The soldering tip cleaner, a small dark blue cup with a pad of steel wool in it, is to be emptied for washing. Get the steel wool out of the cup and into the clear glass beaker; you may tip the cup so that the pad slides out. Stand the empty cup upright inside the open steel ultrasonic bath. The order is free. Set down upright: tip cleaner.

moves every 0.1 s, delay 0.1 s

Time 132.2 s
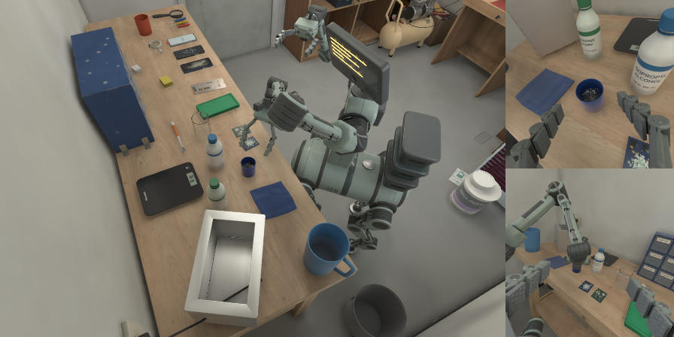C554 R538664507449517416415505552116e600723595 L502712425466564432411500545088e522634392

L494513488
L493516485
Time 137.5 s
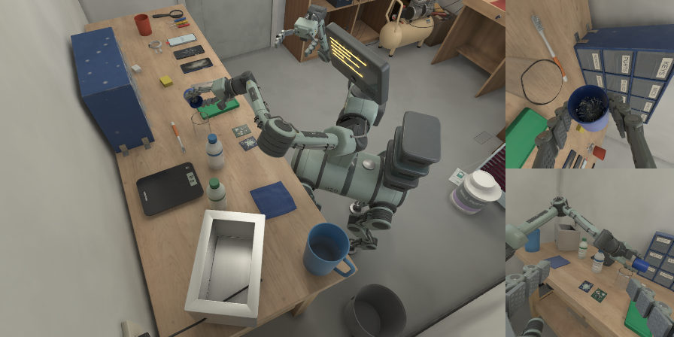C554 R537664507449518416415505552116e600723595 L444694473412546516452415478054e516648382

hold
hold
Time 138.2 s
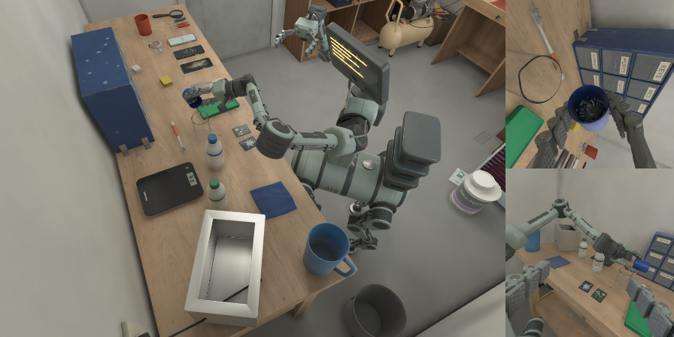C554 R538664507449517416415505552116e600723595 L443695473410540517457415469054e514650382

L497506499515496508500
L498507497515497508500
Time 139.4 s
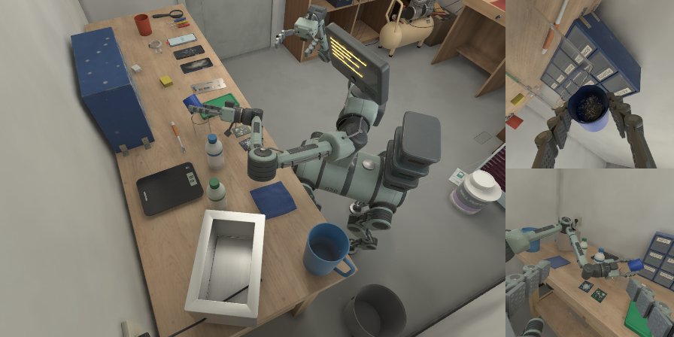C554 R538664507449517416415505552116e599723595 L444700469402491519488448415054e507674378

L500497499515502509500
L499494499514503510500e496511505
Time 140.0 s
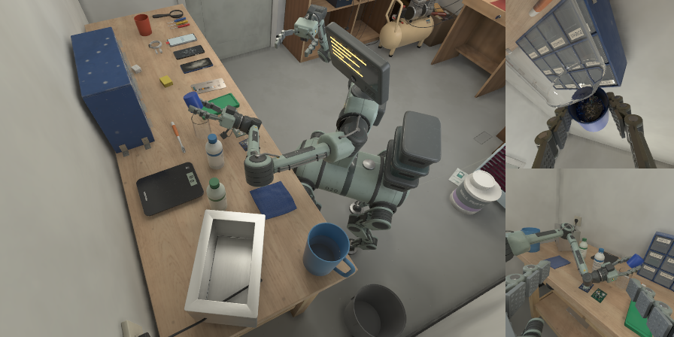C554 R538664507449517416415505552116e600723595 L445696467408465518490477403054e505682379

hold
hold
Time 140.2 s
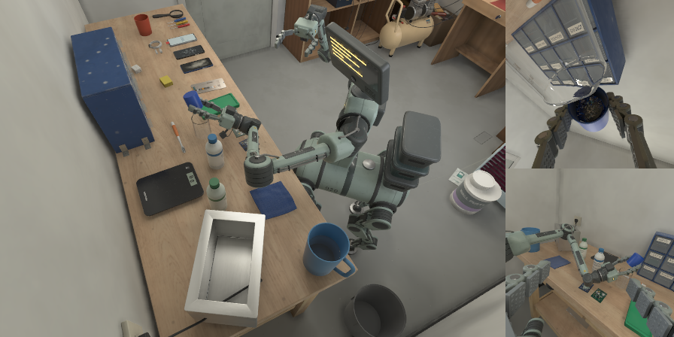C554 R538664507449517416415505552116e600723595 L445695467408464517490479403054e505683379

L500496500502501502500
L501491499505502504500
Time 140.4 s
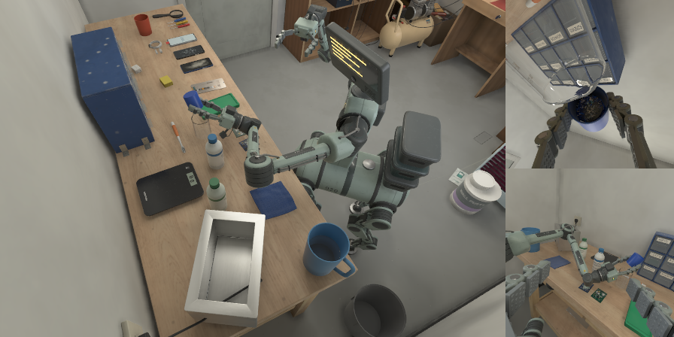C554 R538664507449517416415505552116e600723595 L445695467408464517490479403054e505683379

L501488498507503505500
L502487498507503506500
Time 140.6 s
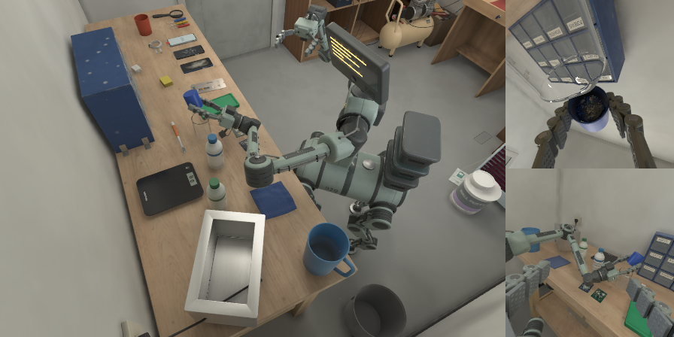C554 R538664507449517416415505552116e600723595 L445693467410461517490482402054e505683379

L502487498506502506500e500499500
L502487498505502506500e500498501
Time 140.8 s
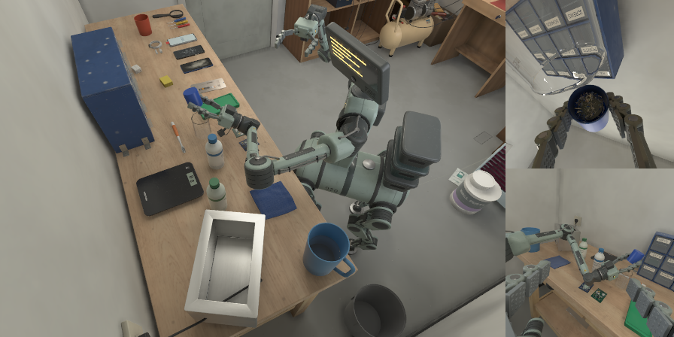C554 R538664507449517416415505552116e600723595 L446690467412456517488487402054e505684378

L502487498505503506500e501499498
L502488498506503505500e500500500
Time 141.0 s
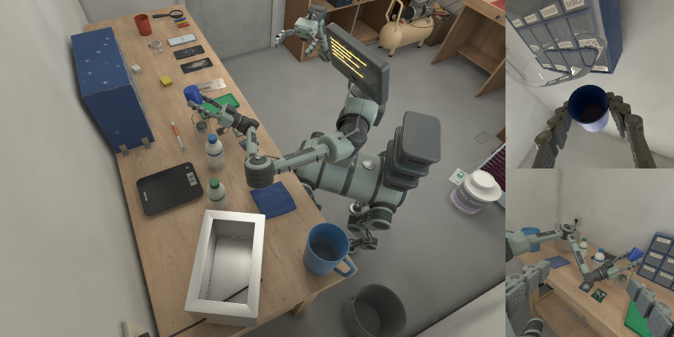C554 R538664507449518416415504552116e599723595 L446687466414451516487490401054e505683378

L501493499
hold
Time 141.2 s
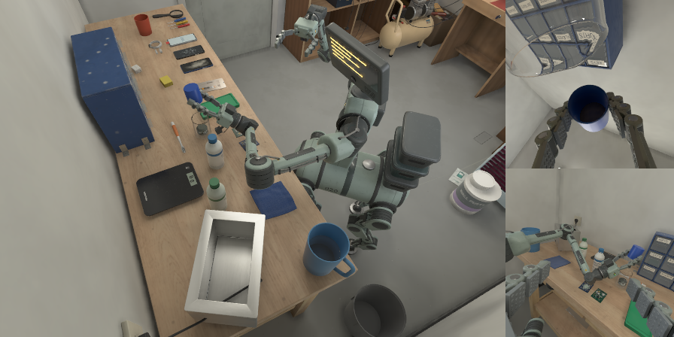C554 R538663507449518416415505552116e600723595 L446685466417447516485494401054e505683378

hold
L500500500
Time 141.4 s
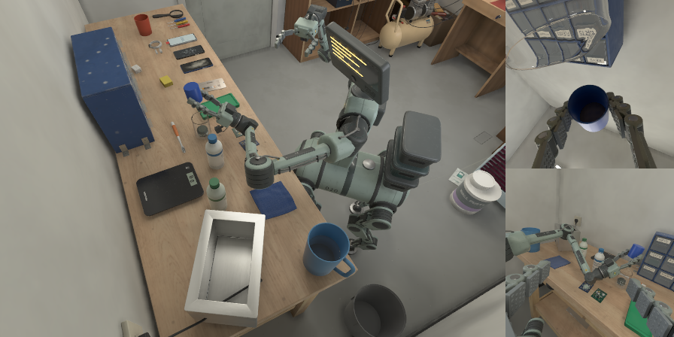C554 R538664507449517416415505552116e600723595 L446684466417447516484495401054e505683378

hold
hold
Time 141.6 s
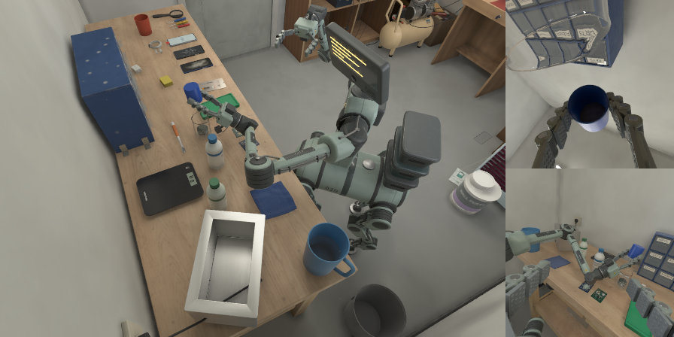C554 R538664507449517416415505552116e600723595 L446684466417447516484495401054e505683378

hold
hold
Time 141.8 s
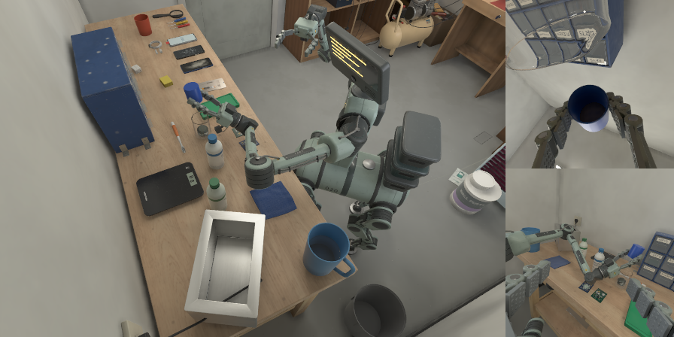C554 R538664507449517416415505552116e600723595 L446684466417447516484495401054e505683378

hold
hold
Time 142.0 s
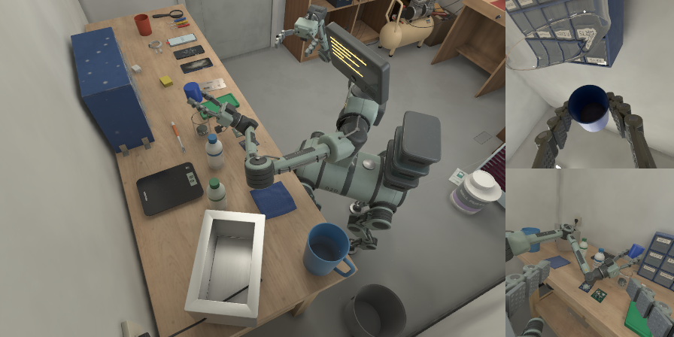C554 R538664507449517416415505552116e600723595 L446684466417447516484495401054e505683378

hold
hold
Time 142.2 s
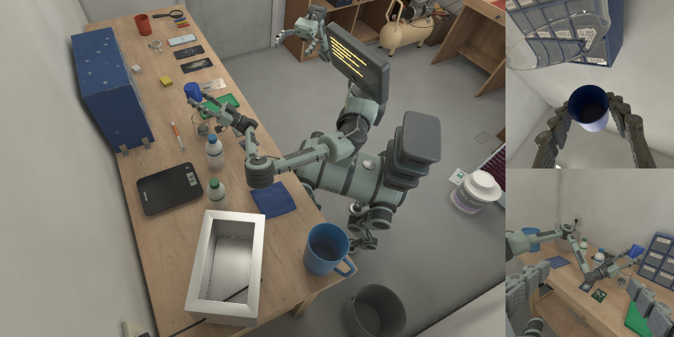C554 R538664507449517416415505552116e600723595 L446684466417447516484495401054e505683378

hold
hold
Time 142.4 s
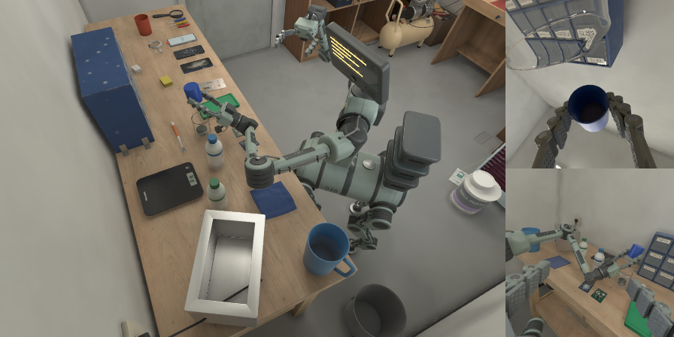C554 R538664507449517416415505552116e600723595 L446684466417447516485495401054e505683378

hold
hold
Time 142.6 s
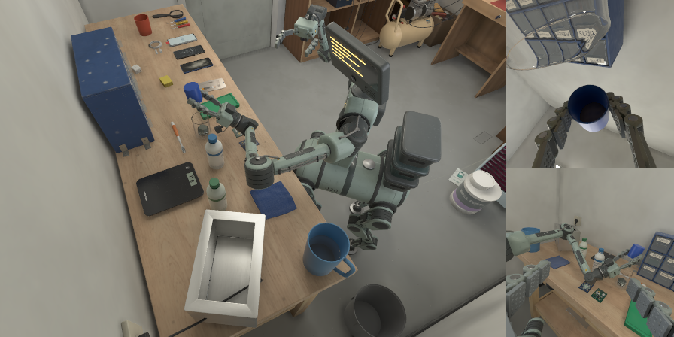C554 R538664507449517416415505552116e600723595 L446684466417447516485495401054e505683378

hold
hold
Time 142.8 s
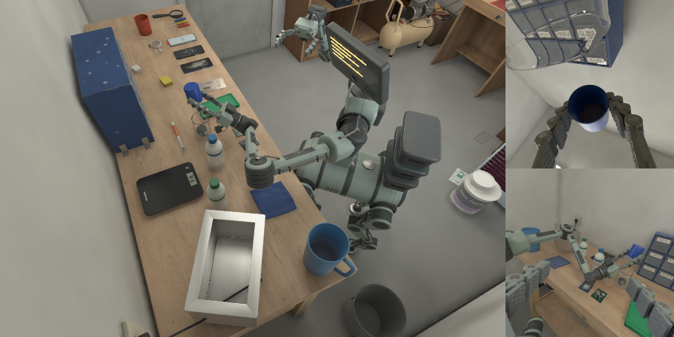C554 R538664507449517416415505552116e600723595 L446684466417447516485495401054e505683378

hold
hold
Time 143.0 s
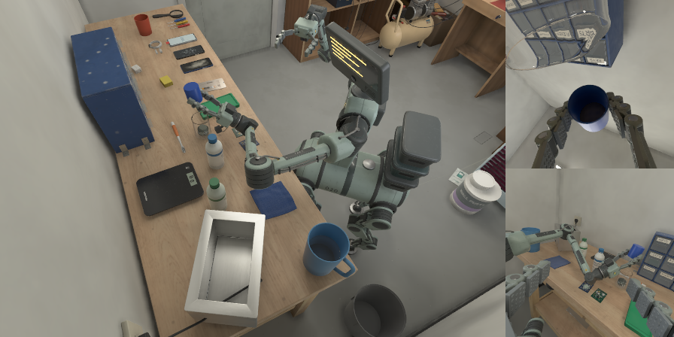C554 R538664507449517416415505552116e600723595 L446684466417447516485495401054e505683378

hold
hold
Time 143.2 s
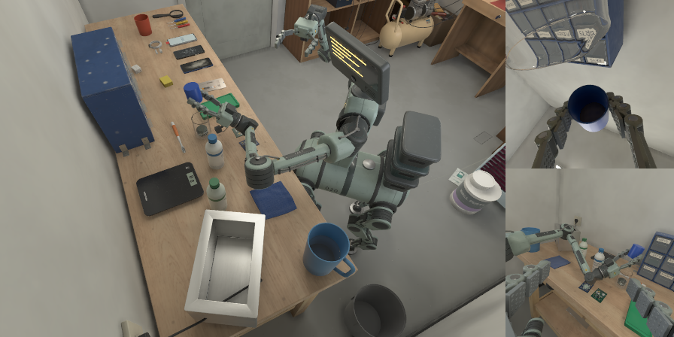C554 R538664507449517416415505552116e600723595 L446684466417447516485495401054e505683378

hold
hold
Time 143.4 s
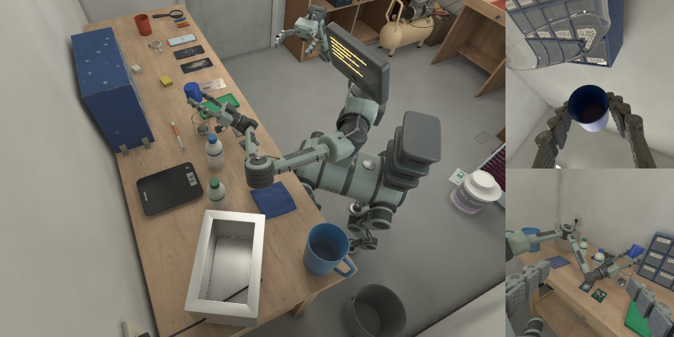C554 R538664507449517416415505552116e600723595 L446684466417447516485495401054e505683378

hold
hold
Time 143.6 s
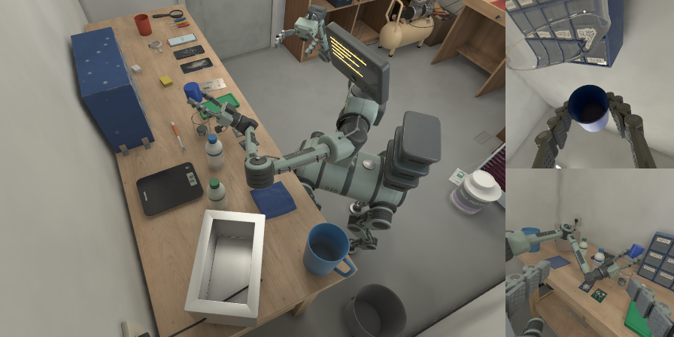C554 R538664507449517416415505552116e600723595 L446684466417447516485495401054e505683378

hold
hold
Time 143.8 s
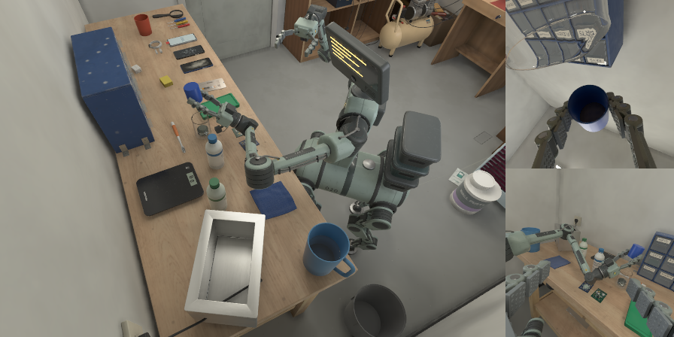C554 R538664507449517416415505552116e600723595 L446684466417447516485495401054e505683378

hold
L496489501501501498500
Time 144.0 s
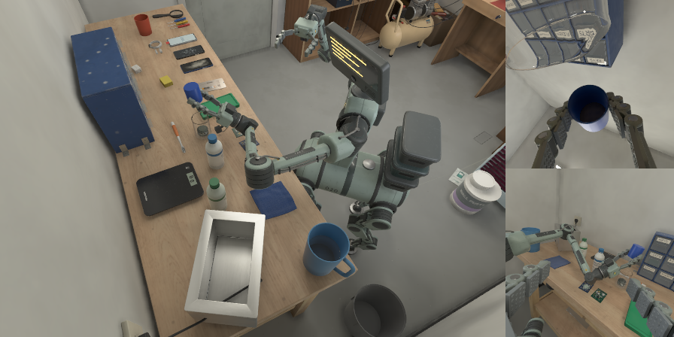C554 R538664507449517416415505552116e600723595 L446684466417447516484495401054e505683378

L491478502502503495500
L488469502502504492500
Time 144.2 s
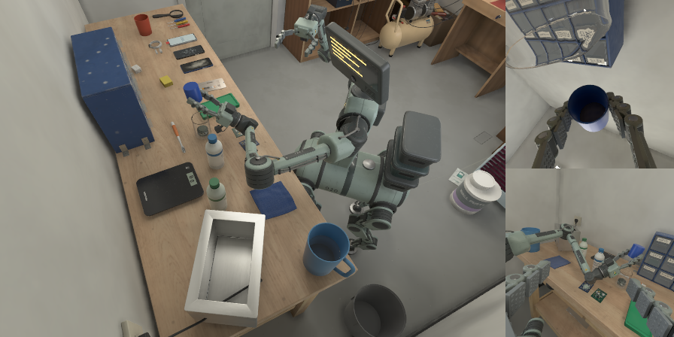C554 R537664507449518416415505552116e600723595 L446683466416448516484495401054e505682378

L486465502502505490500e511480486
L482459501502507489500e514476484
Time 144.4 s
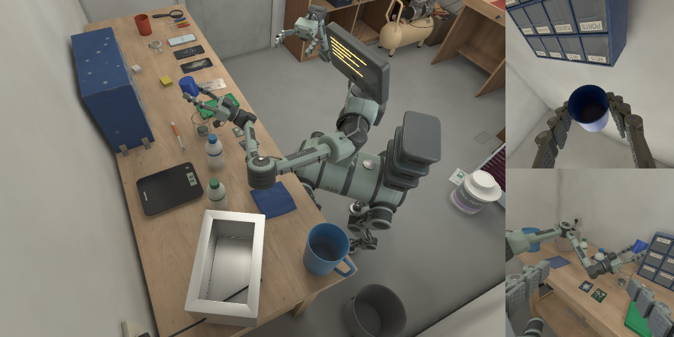C554 R538664507449517416415505552116e600723595 L443676466414452518481498402054e507680375

L480455499503509488500e516478482
L479452497504510488500e517480482
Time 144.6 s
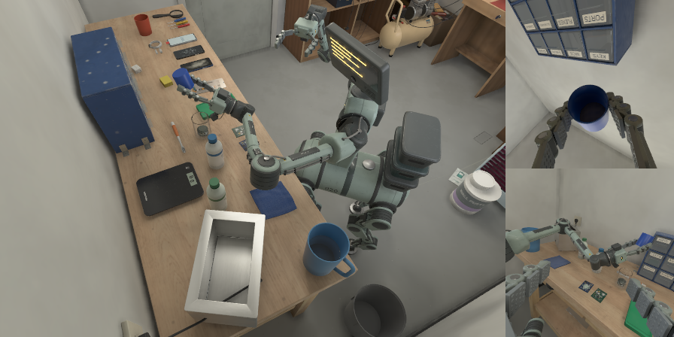C554 R538664507449517416415505552116e599723595 L439667467411459521476502403054e510674372

L478451496504511488500e516482485
L477451494505512490500e515484487
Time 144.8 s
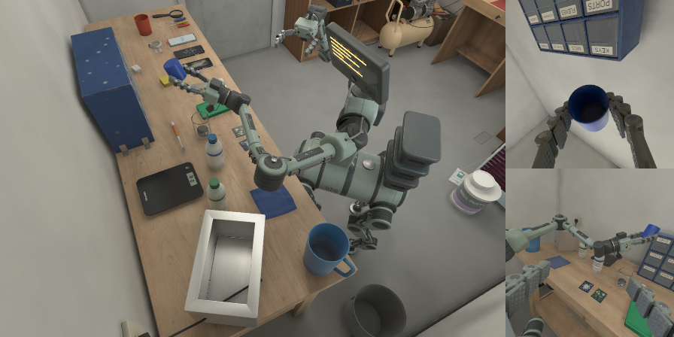C554 R538663507449517416415504552116e600723595 L435657466410466527469507405054e513670369

L477451491506513492500
L476452488507513494500
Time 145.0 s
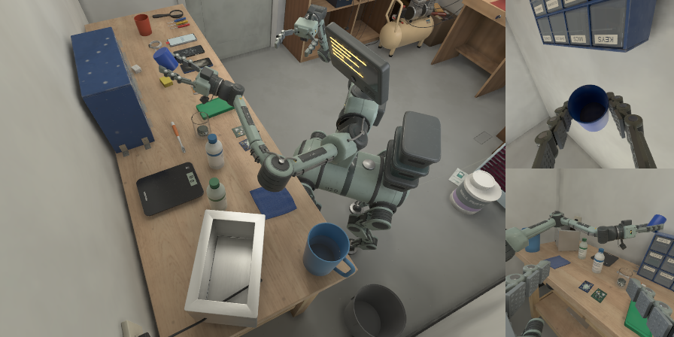C554 R538663507449517416415505552116e600723595 L429646465410473534462513409054e516666366

L475452486508513495500
L474453484510514497500e503493500
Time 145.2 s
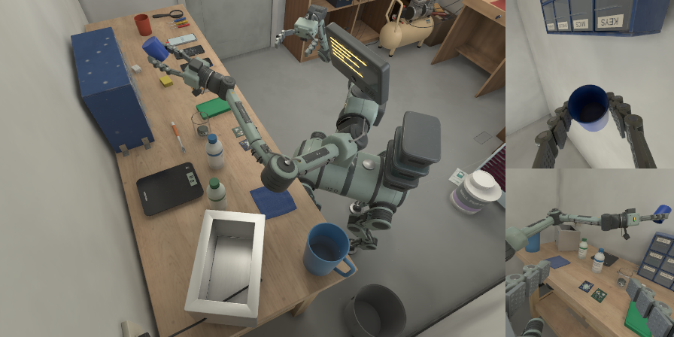C554 R538664507449517416415505552116e600723595 L424636463412475541454520414054e518664364

L474455481511514499500e500494503
L473458478512514501500e495501506
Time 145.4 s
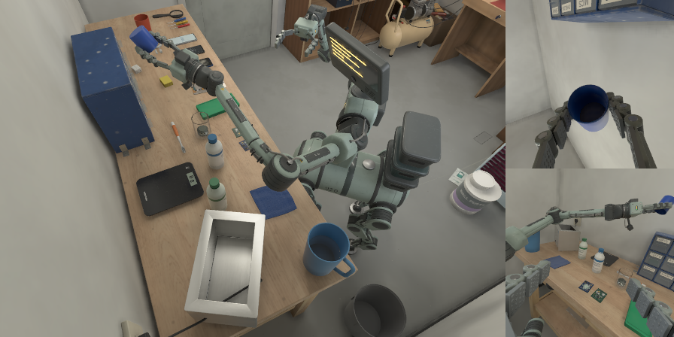C554 R538663507449517416415505552116e600723595 L419625460416475548446528421054e519662364

L472461476513513502500e489507511
L473465474515512503500
